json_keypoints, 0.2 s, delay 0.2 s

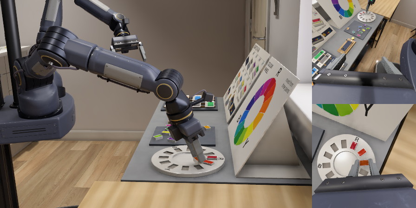R 521 -611 47, 36 6 -93, 16 -99 0, 29. L 429 48 234, 13 -72 -68, -99 -13 -5, 110. Camera 234 -1562 453, 18 95 -25, 98 -19 -4
{"right": {"points": [478.3, -618.5, 159.1, 517.6, -587.0, 47.5, 525.3, -635.2, 47.3]}, "left": {"points": [413.7, 135.1, 314.8, 364.9, 39.5, 230.6, 493.6, 56.9, 236.5]}}

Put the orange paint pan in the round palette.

{"right": {"points": [477.3, -622.7, 150.8, 518.9, -605.7, 39.0, 522.1, -625.5, 39.0]}, "left": {"points": [413.5, 135.3, 314.7, 364.8, 39.6, 230.5, 493.5, 57.1, 236.5]}}
